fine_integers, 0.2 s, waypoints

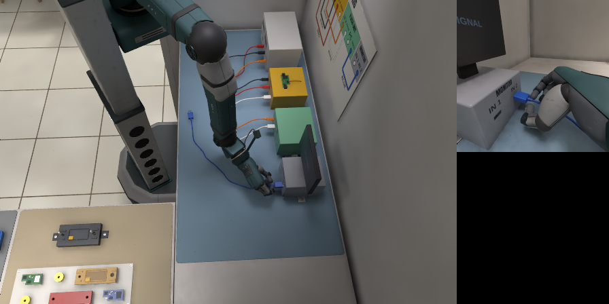R 192 -604 30, 54 -48 -69, -48 -85 21, 6, tips 17 29 106, 19 56 108, 6 43 74. Base. Camera -171 -873 1076, 26 39 -88, 85 -53 1
19231,-60440,3012,25239,-5487,9637,581,1725,2872,10621,1892,5567,10840,605,4340,7390,0,0,0

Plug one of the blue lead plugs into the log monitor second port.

19234,-60433,3002,25251,-5461,9663,120,1774,3371,10470,1935,5171,10584,603,4344,7300,-1,0,0
